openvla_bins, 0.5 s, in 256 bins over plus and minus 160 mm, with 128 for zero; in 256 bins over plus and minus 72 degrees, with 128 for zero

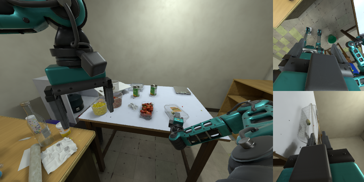R 273 170 611, 38 -31 87, 2 -94 -34, 26. L -120 57 235, 0 91 41, 82 -23 52, 94. Camera 481, 0 -91 -41

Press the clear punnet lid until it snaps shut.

125 130 119 114 125 134 79 128 128 128 128 128 128 255
